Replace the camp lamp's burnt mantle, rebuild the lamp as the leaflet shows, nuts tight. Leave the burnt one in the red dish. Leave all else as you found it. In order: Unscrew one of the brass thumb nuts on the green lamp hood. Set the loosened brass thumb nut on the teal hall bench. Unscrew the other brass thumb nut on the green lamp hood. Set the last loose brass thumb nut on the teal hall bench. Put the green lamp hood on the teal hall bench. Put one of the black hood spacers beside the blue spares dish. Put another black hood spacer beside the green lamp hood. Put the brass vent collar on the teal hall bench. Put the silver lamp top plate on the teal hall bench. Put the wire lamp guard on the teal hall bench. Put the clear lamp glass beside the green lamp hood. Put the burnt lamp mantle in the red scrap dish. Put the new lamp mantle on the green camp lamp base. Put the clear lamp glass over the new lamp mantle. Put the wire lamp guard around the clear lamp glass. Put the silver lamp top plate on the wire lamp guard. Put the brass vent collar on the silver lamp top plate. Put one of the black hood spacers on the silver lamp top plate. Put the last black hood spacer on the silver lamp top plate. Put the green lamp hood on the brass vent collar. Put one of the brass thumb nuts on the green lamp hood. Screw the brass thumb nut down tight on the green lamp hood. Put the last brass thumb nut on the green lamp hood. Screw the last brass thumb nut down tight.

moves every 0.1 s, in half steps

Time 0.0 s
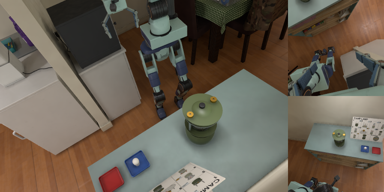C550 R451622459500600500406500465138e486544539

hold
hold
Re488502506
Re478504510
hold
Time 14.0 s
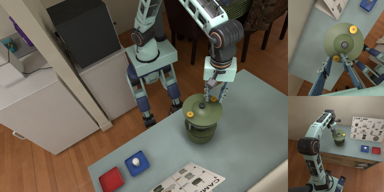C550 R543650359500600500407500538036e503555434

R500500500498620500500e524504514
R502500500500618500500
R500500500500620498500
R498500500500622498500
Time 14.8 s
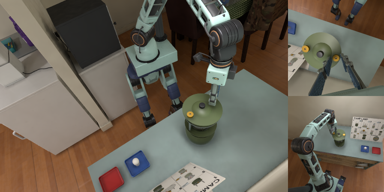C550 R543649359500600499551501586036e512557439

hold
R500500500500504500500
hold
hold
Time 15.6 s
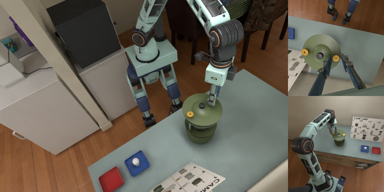C550 R543650359500600500555500584035e513557439

hold
hold
hold
hold
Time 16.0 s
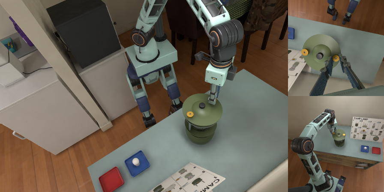C550 R543650359500600500555500584024e513557439

R500500500500492500492
R500500500500450500500
R500502500500406500500
R500502500500384502500e484494492
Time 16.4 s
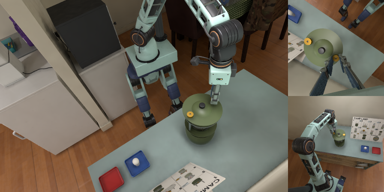C550 R543650359500600500511500599024e511556438

R500502500500382502500
R500504498500382502500
R500504498502382500500
R500504498502380502500
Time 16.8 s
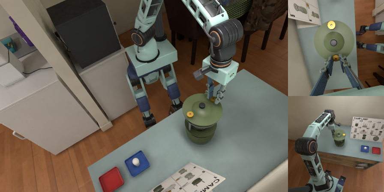C550 R543650359500600500430500571024e507555436

R500504498502378502500
R500504498500378502500
R500504498500380502500
R500504498502380502500
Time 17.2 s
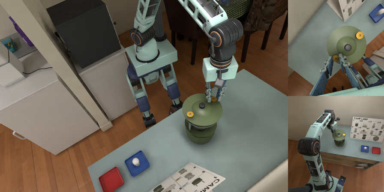C550 R543650359500600499401500489024e502554434

R500504498502382502500
R500504498500380502500
R502504498500378502500
R502504498500380502500
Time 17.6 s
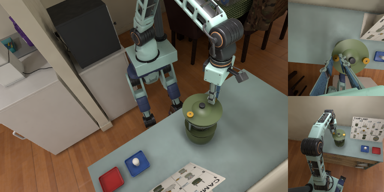C550 R543649359499600500447499415024e499554432

R502504498502380502500
R502502498502382500500
R502502498502382500500
R502502500500380500500e490500494
